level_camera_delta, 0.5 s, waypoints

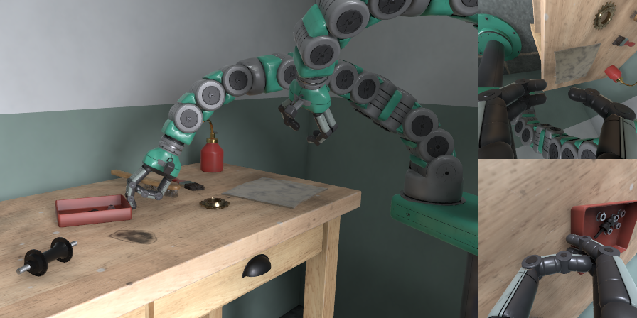R -228 341 1102, -42 89 -18, -82 -46 -35, 0, tips 0 28 105, 12 21 146, -12 21 147. L 151 149 1046, 3 81 58, -77 -35 53, 29, tips 0 24 129, 12 -22 131, -12 -23 131. Camera 357, 0 20 98, 100 -2 0

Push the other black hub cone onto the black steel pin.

R445500476498500505500t500499500i500501502m500500500 L500500500500500500501t500500500i500500500m500500500
